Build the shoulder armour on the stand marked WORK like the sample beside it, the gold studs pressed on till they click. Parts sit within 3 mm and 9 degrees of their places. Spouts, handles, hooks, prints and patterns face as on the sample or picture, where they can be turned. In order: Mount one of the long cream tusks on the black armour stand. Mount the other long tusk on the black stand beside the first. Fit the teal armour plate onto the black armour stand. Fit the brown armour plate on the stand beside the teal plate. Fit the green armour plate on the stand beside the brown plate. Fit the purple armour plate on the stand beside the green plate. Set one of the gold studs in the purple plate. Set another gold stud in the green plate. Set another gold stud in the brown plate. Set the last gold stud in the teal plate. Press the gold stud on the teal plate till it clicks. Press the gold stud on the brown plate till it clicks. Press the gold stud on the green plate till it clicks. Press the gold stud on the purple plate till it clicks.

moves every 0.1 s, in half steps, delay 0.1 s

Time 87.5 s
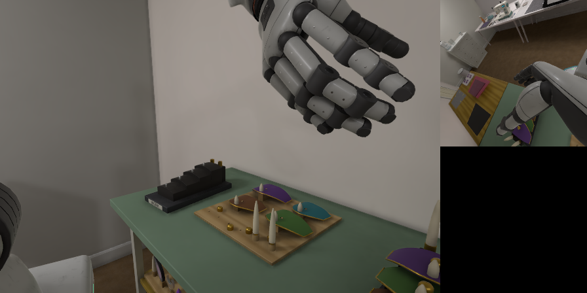C512 R549496329581552472450535421136t521485675i530648677m506649678r482650673l460647646e424452321

hold
Ri499500500m500497500
Ri497500500m500473498r500485502l500497502
Ri494500500m501437479r501441491l502469509
Ri493500499m502423446r502416458l509424494
Rm503444439r503429424l511413455
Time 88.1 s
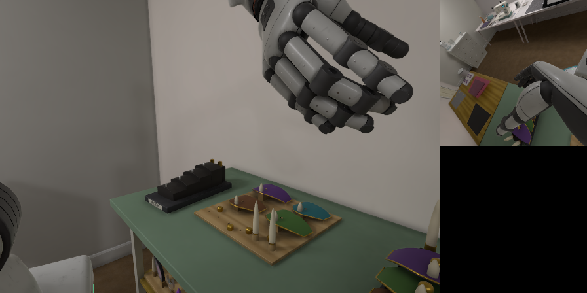C512 R549496329581552472450535421127t521485675i527648677m506618674r482627674l461639650e424452321

Rm502476456r501467433l506445432
Rm501495483r501494464l502484451
R499500498m500498491l501501481
Ri499501500m500500493r501500498l501501494
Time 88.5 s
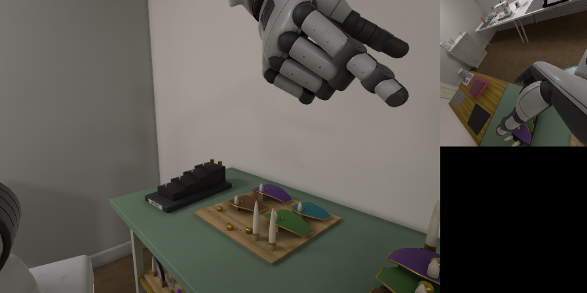C512 R549496329581552472450535421097t521484675i522643678m509562612r485557596l469554592e424452321

R494506507499496504500t500506501i499496500r501500499l501501495
R486518521498492508500t500511501i500490500l500501496
R473536538497486512500t500513501i500488500
R463550552493482517500t500513500i500489500
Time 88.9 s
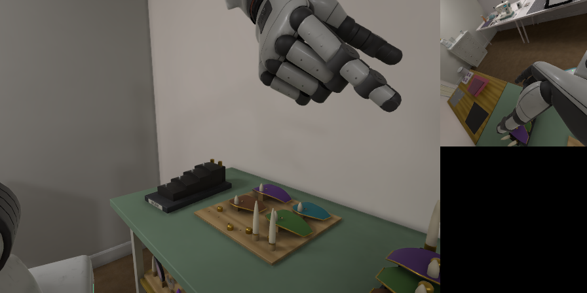C512 R547498331580554474451533419088t522490676i521638678m509562605r486557594l470555585e424452321

R462554556493480519500t500512500i500488500
R465552553495482517500t500513500i500488500
R469546546495480519500t500513500i500489500
R472544542494476523500t500512500i500488495
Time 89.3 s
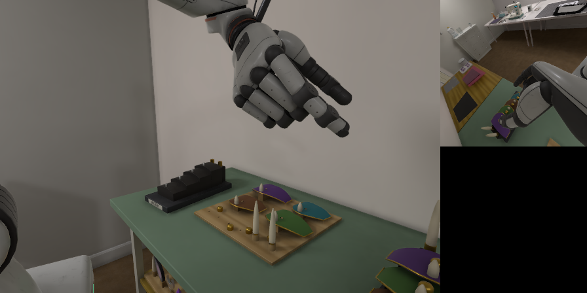C512 R539510344576563481459523412064t522506677i521622678m509562605r486557594l470555585e423452321

R469550548495474526500t500510499i500488489
R464558557493474525500t500509494i501488482
R461562560493474525500t500510486i502489483
R461564562493474525500t500509484i502490490
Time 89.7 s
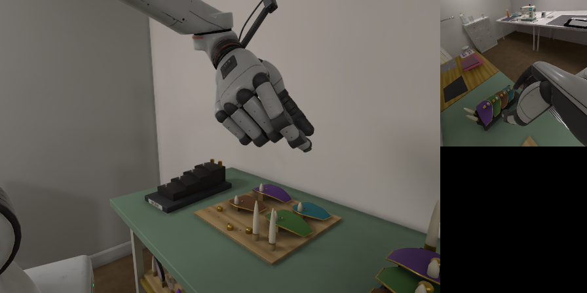C512 R532522355566574491473512404041t522521675i522605667m509562605r486557594l470555585e424452322

R461564562493474525500t500503491i502492496
R463562561495474526500t501505491i500496500
R467558555495472528500t502510494i500497500
R471548546493474525500t500502499i500498499r500500499
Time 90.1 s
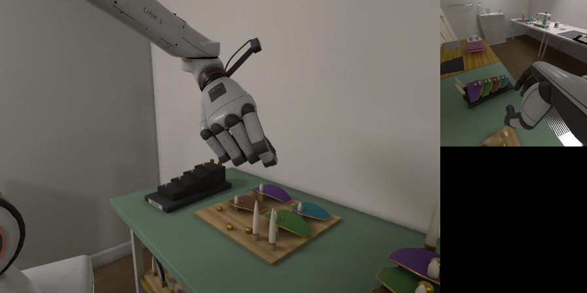C512 R522537370552585497491502400028t522529660i524595657m509562605r486557594l470555585e427453327

R474546543494476523500t500506500i501491497m500500497r500501496l501501497
R471548546497480520500t500500499i500499500m500500501r499500500l501500500
R468556552497482518500m500500501r500500501
R467560555497482518500t501500498
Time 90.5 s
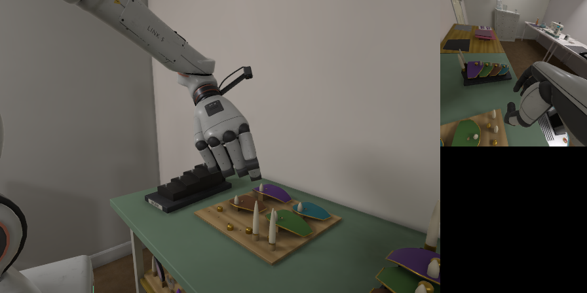C512 R515548380537593500508497400018t523537657i525590655m509561603r486557592l470556583e430454333

R470556550498482516500t501503498i500499499
R478540536499486512500t501504500i500501500
R484522521500490508500
R494508507501496504500
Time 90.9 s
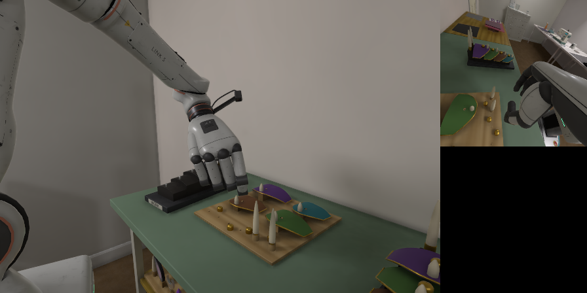C512 R508560391527596501520495402017t524539654i524592656m509561605r486557594l470555585e433456341

hold
hold
hold
hold
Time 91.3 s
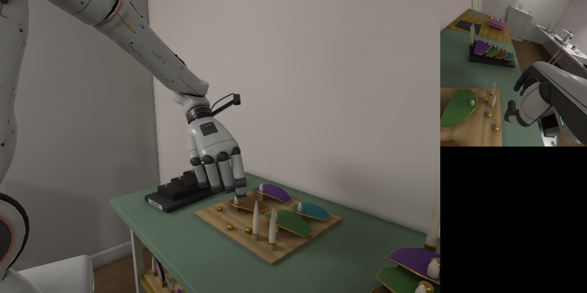C512 R507561392525597501522495403016t524540655i524594657m509561605r486557594l470555585e433456342

hold
R501496496
hold
R499498496
hold
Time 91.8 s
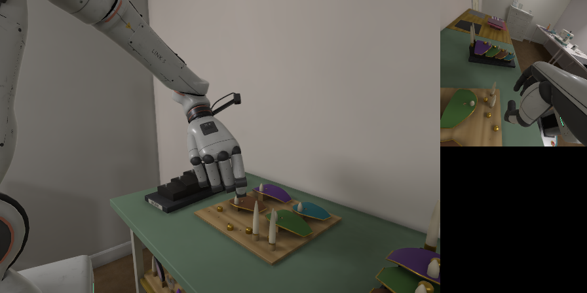C512 R507561392525597501522496403016t524540655i524594657m509561605r486557594l470555585e433456341

hold
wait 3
R504516499499500502500t500503500i500496500
R510536503499498504500
R514556504498498506500t500501499i500498499l500500499
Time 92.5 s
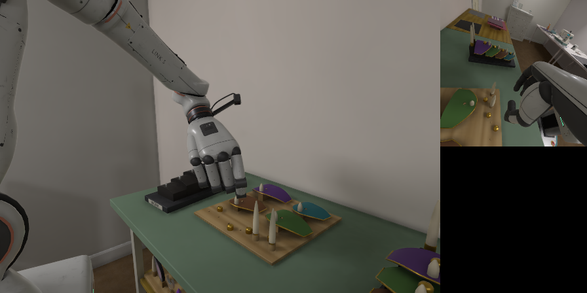C512 R507562392524597501522496403016t524540655i524593657m509561605r486557594l470555585e434456342

R516562502498500506500t500506497i501493497m500500497r500500497l500501497
R512556501498500506500t500499500i500499500m500501500r499500500l500500499
R508538502t501503499i501495499m500500499r500500499l500500499
R504518499t500499501i500502501m500500502r500500502l500500502
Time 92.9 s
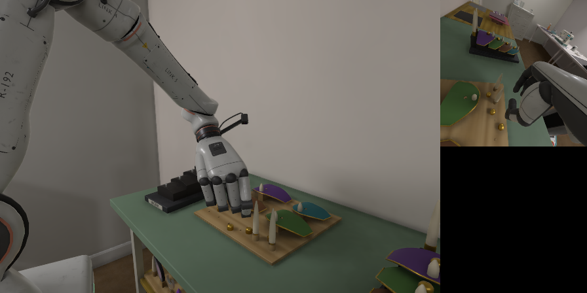C512 R510575393520598499523495403008t524545653i525588655m509561603r486557592l470556583e439460349

R501504498m500500502
hold
hold
R499498498499500502500
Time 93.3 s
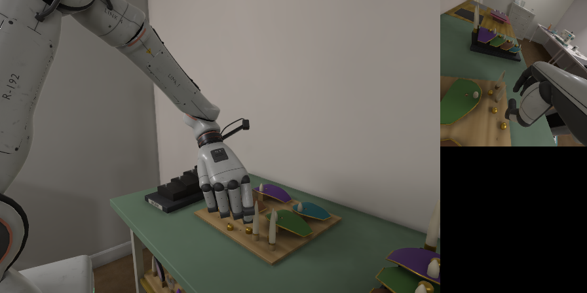C512 R511578393520598500523495403010t525544654i525590656m509561605r486557594l469556585e440461351

hold
hold
R512508501
R522516504
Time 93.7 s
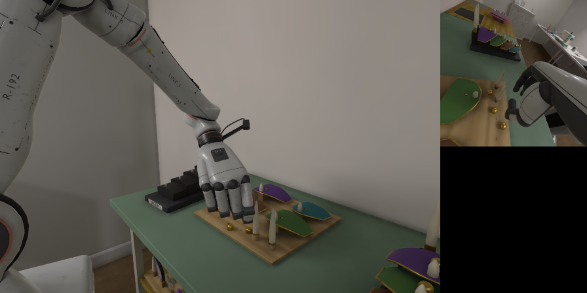C512 R511578393519598499523495403010t524544654i525590656m509562606r486557594l469556585e440461351

R528518505
R528516505
R528512505
R524510504
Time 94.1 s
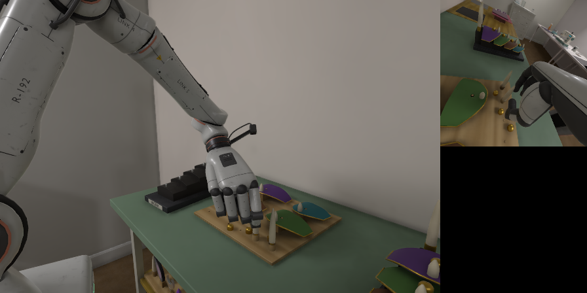C512 R516582395518598499523495403010t524544654i525590656m509562606r486557594l469556585e444463355

R512504501
R502500499
R499498498501498498500
R499498498
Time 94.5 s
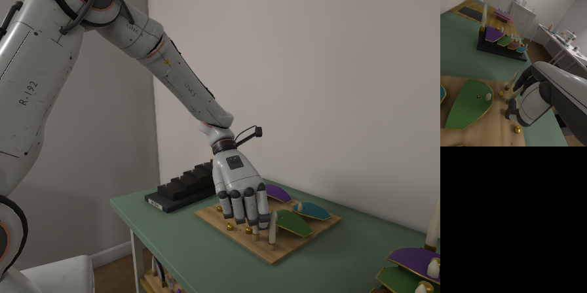C512 R519583396519598499523495403010t524544654i525590656m509562606r486557594l469556585e446465356

Rt500502500i500498500
Rt500505500i500496500
hold
Ri500496500
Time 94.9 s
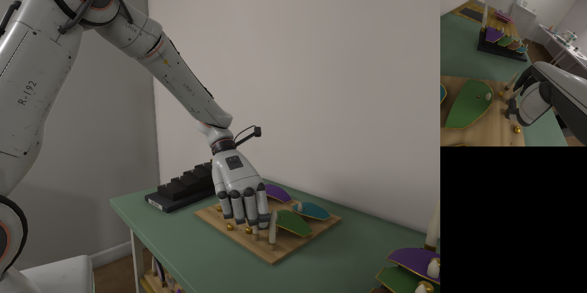C512 R519583396519598499524495403007t525546654i525588656m509562606r486557594l469556585e446465356

Rt500502500i500496500
Ri501495500
Rt500502500i501495500
Rt500503500i501495500
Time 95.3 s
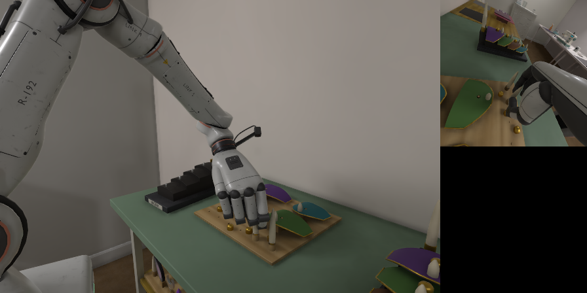C512 R519583396519598499524495403002t525550654i525584657m509561606r486557594l469556585e446465356

Rt500501499i500498499
Rt501506497i501494496m500500496r500500497l501500497
Rt502511494i502489493m500499495r500500496
Rt502513494i502488493r500500496l501501496
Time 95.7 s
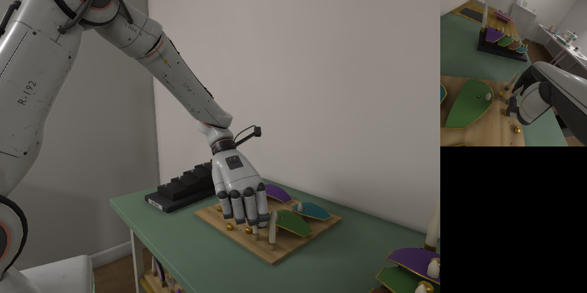C512 R519583396519598499524495403000t525551654i526581656m509562605r486557593l470556584e446465356

Rt501514494i502487494m500500495r500500496l501501496
Rm500500495r500500496
Rr500500496l501501497
Rm500500496r500501496l500501497
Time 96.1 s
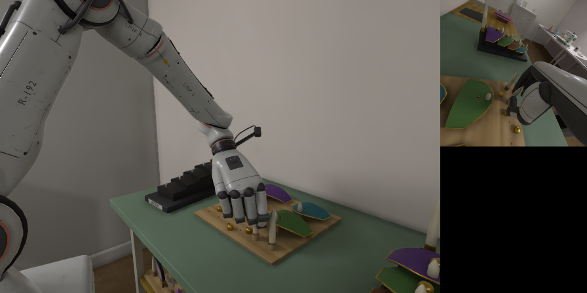C512 R519583396519598499524495403000t524552654i526580656m509561598r486557588l470557579e446465356

Rm500500496r500501496l500501497
R499496498
R499480498m500501496r499501496l500501497
R500464500
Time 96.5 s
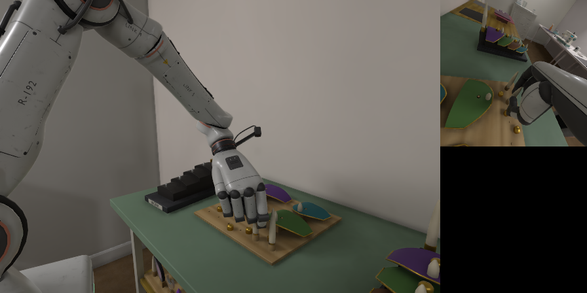C512 R519583396519598499524495403000t524552654i526580656m509561593r486558583l470558576e446465356

R499450504
R495446513500498500500m500502498r500502498l500501498
R485454540500490500500
R478466569502480501500
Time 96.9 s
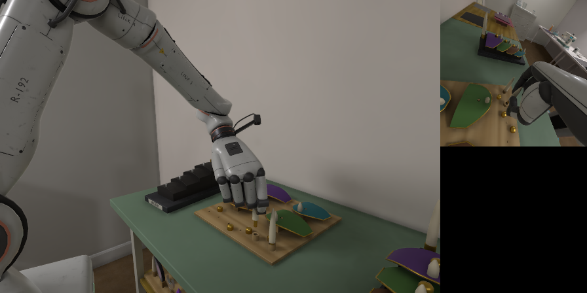C512 R519574397519598500525495403000t524552654i526580656m509563590r486559580l469559573e443463353

R471476586500478500500
R470480589500478500500
R470482591501474502500
R470482591501470502500
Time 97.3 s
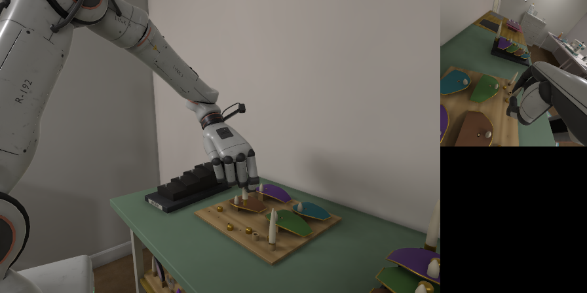C512 R513568415519598502539495408000t524552654i526580656m509564589r486560579l469560572e441464358

R469484593502470501500
R468482599504472501500
R468482599504472501500
R468482597504472501500
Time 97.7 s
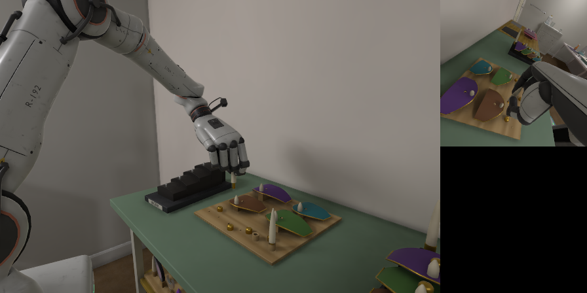C512 R506564437516598506558495419000t524552654i526580656m509564589r486560579l469560572e438468366

R468482599504470501500
R467482601504470501500
R471482594504470501500
R472484592504466501500
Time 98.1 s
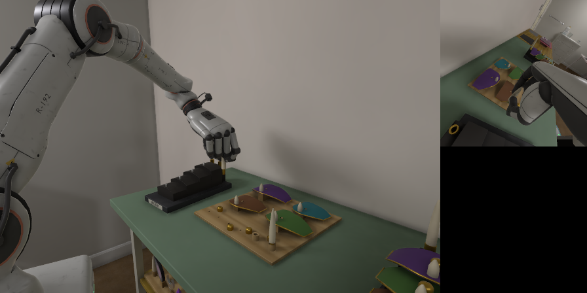C512 R499561459514599510574496433000t524552654i526580656m509564589r486560579l469560572e436473374

R472484592504470501500
R472486590504476501500
R472488592504478501500
R473488588504478499500
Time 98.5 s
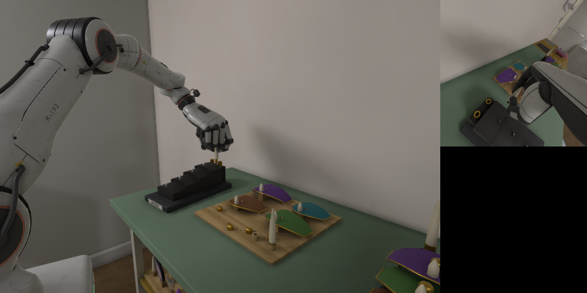C512 R492558480510599512587497450000t524552654i526580656m509564589r486560579l469560572e434481383

R477490571504482499500
R485492548504488501500
R493494525504492501500
hold
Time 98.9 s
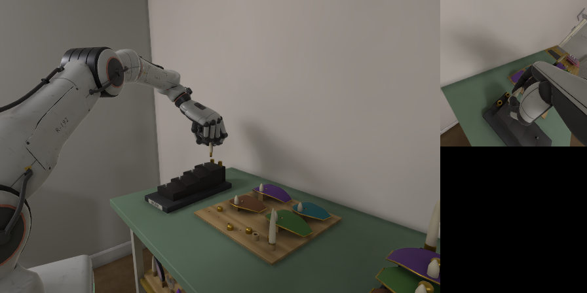C512 R487556496508599514592498461000t524552654i526580656m509564589r486560579l469560572e433492392

hold
hold
hold
hold
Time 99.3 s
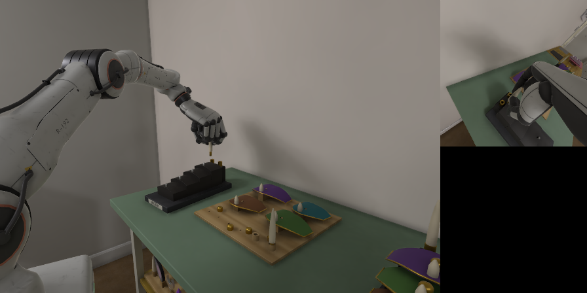C512 R487556497508598516593499463000t524552654i526580656m509564589r486560579l469560572e433492392

hold
R502504507502500499500
R506510518t503514493r499501500
R506516516502500499500
R504516507
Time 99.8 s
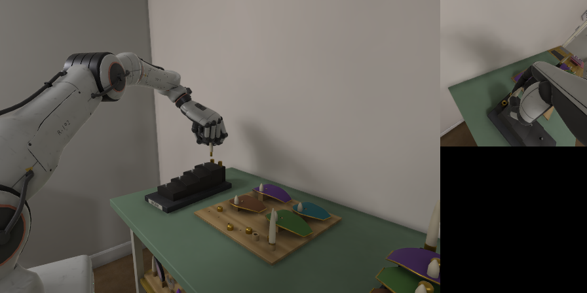C512 R487557499508598516593498463000t524552654i526580656m509564589r486560579l469560572e433495394

R500514500
R498516499
R499516498
R499514498
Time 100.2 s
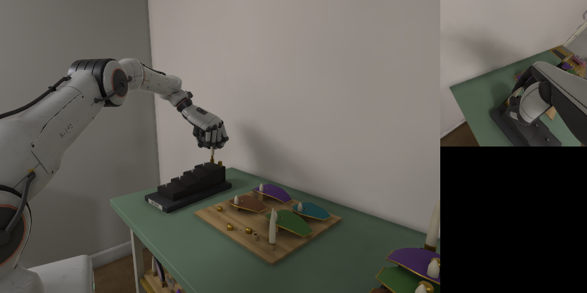C512 R488561501509598517593498463000t524552654i526580656m509564589r485561579l469560572e433497395

R499508498
hold
hold
hold
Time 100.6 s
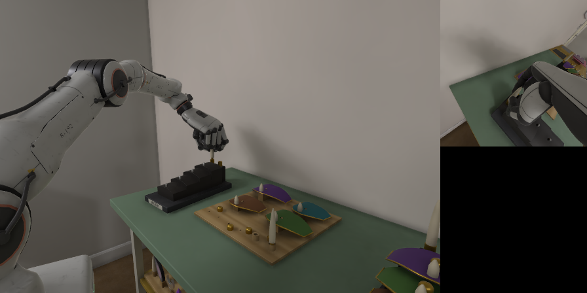C512 R488564501509598517593498463000t524552654i526580656m509564589r485561579l469560572e433497395

R501506498
R501512498
R499516496
R499512496
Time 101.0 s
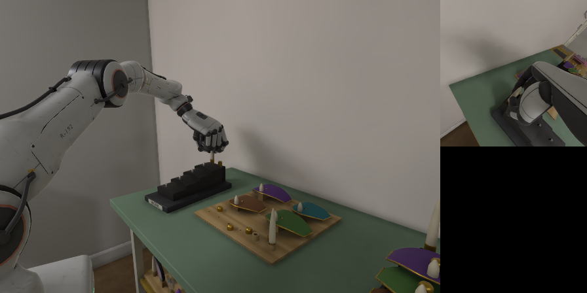C512 R488565501509598517593498463000t524552654i526580656m509564589r485561579l469560572e433497395

R499514498
R501516498
hold
R499514498498500499500
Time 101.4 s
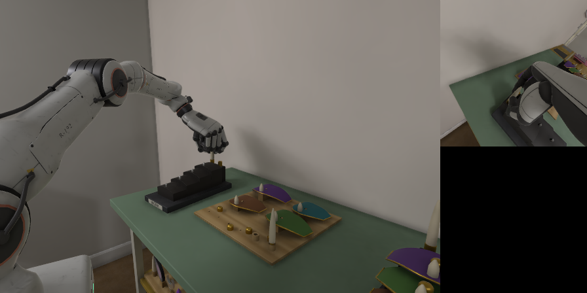C512 R488566501509598518593498463000t525551653i526580656m509564589r485561579l469560572e433497395

R499512498
R499510498
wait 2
Rt501507497i501494497
Rt500499500i500499500
Ri500501500
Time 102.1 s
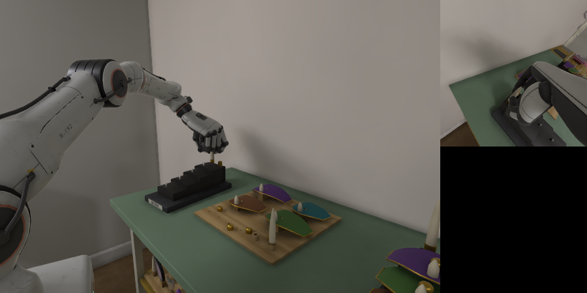C512 R488566501509598517593498463000t525551653i526580655m509564589r485561579l469560572e433497395

R501508496t500498500i500502500
Rt500498500i500503500
Rt500497500i499503500
Rt500493502i499507501m500499506r500500504l501498504
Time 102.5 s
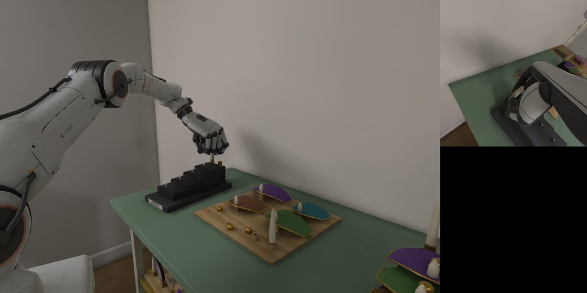C512 R488567501509598517593498463004t525548653i526583655m509564589r485561579l469560572e433497395

Rt500495501m500499508r500498505l500499505
R499496498t500497501m500499508r500497510l502496506
Rm500500509l501498507
R496492491m500499508r500500505l500500504
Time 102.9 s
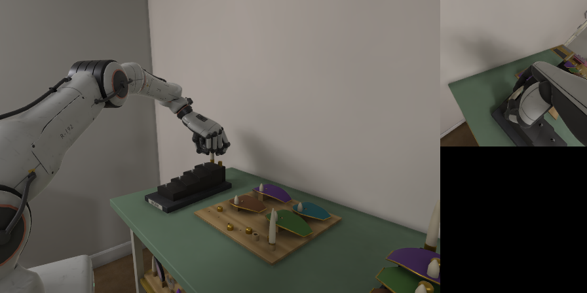C512 R488567501509598517593498463011t525543654i525589656m509563597r486558587l469557578e433497395

R491484479m500498505r500500503l500500504
R486472465m500500503r500500503
R483466454
R489470439500504500500r500500502l501499502
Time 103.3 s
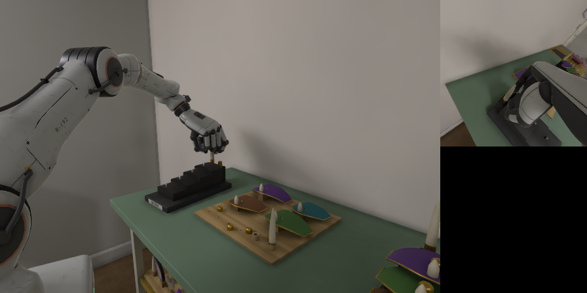C512 R486563496509598517593498463011t525543654i525590656m509561604r486558592l469556583e432491391

R505486425498510499500
R520500414498512501500
R525506403498514501500
R526510395498516499500
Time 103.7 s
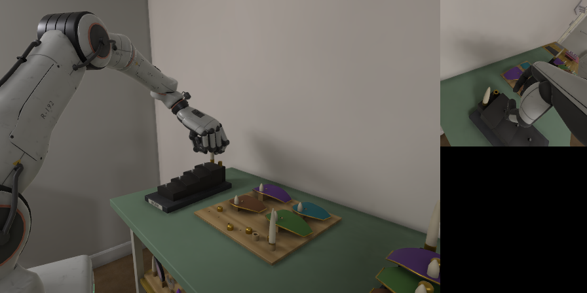C512 R488561479510598517590498457011t525543654i525590656m509562605r486558594l470555585e431478380

R524512395498520499500m500500501
R522514394498520499500
R520514394496518499500
R517514395496518501500
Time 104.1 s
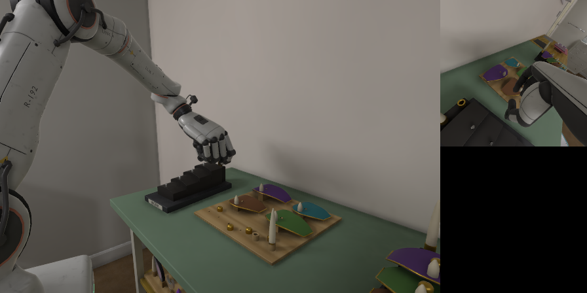C512 R493564456513598516584498445011t525543654i525590656m509562605r486558594l470555585e432468367

R519514395496518501500
R520514392496520499500
R520514394496520499500
R519514395498518499500
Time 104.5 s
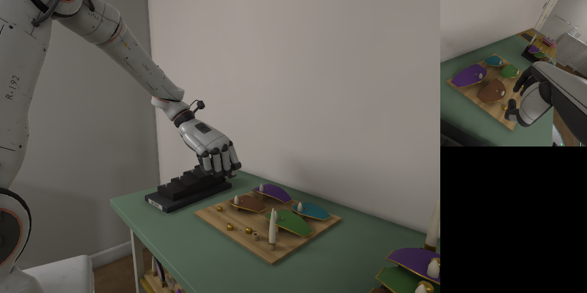C512 R498568433515598513576497435011t525543654i525590656m509562606r486558594l470555585e432461356

R520514394498518499500
R522514392496520499500
R525516397496524501500
R533518399496524501500
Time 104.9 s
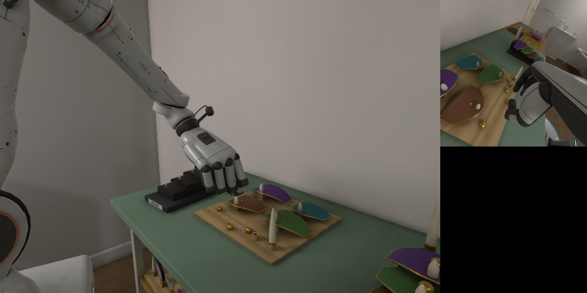C512 R502571410516598510566497425011t525543654i525590656m509562606r486558594l470555585e431457345

R542518404496518499500
R548516411498514499500
R554518419498514499500
R553516433497512497500
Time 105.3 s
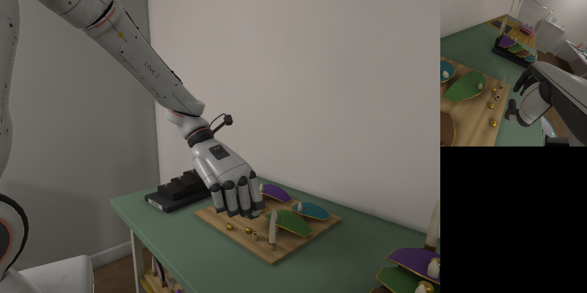C512 R512575390517598508555497417011t525543654i525590656m509562606r486558594l470555585e432455338

R541512453497510497500
R527504470
R511500488
hold
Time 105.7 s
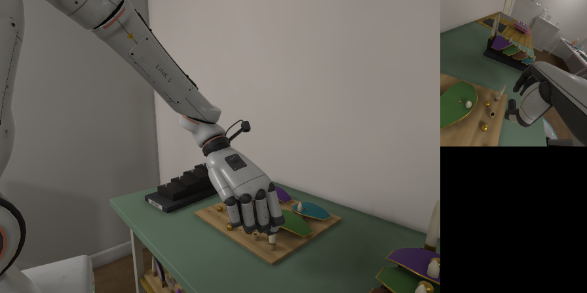C512 R520578381518598506551496414011t525543654i525590656m509562606r486558594l470555585e435456338

hold
hold
hold
hold
R502500501
